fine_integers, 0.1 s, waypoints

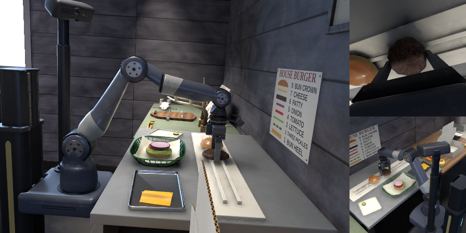R 590 33 35, 0 -1 -100, 2 -100 1, 95. Base. Camera 444 -1068 391, -2 98 -19, 100 3 6
59048,3263,3541,31356,375,0,9503,0,0,0

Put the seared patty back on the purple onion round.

59048,3259,5038,31330,390,32,9396,10,8,0
